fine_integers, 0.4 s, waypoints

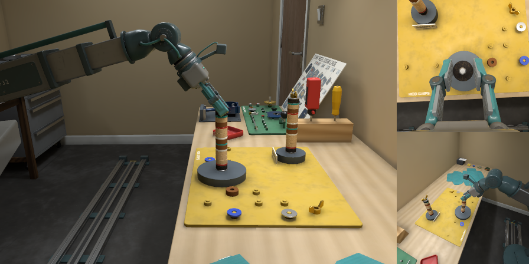R 744 -251 208, 56 -21 -80, -34 -94 0, 32. Base. Camera 448 -1092 424, 25 92 -30, 96 -27 -3
74419,-25120,20847,28347,-4967,9450,3157,0,0,0

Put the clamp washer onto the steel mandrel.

74406,-25119,20860,28336,-4966,9478,4374,5,24,0
